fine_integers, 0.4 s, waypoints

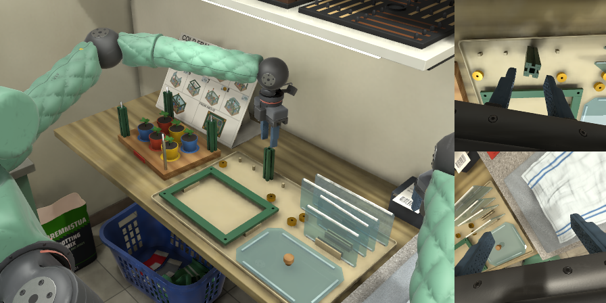R 679 -559 308, 31 14 -94, -27 -94 -23, 110. L 844 45 147, 0 0 -100, -21 -98 0, 41. Base. Camera -43 -835 920, 53 64 -55, 77 -64 0
67895,-55907,30762,-28802,4494,-4330,11000,84426,4504,14681,31232,-3311,-45,4056,0,0,0

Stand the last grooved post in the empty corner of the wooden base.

67882,-55875,30788,-28803,4492,-4334,11000,84519,4233,8583,31214,-3120,60,4056,-1,4,-3
